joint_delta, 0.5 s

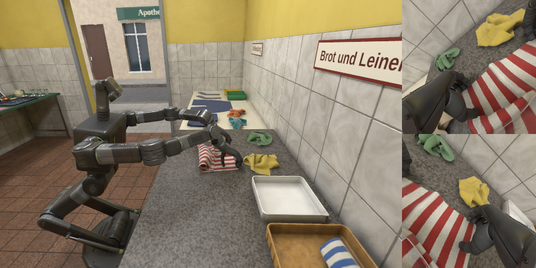R joints 109 18 -100 59 -104 59 -136, 730 -105 17, 0 0 -100, 100 6 0, 54, tips 15 12 125, 21 82 125, 4 82 125, -13 82 122, -28 85 109. L joints 100 20 -81 66 58 -72 50, 714 111 17, 1 1 -100, -100 -4 -1, 55, tips 15 -12 124, 21 -81 125, 4 -82 125, -12 -82 122, -28 -84 109. Torso joints 168. Base. Camera 564 -1005 604, 1 91 -41, 100 -3 -3

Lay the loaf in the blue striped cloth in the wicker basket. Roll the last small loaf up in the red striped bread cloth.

R497500499500498498502501t500500500i500500500m500500500r500500500l500500500 L497499499498498503501501t500500500i500499500m500500500r500500500l500500500 B500500500
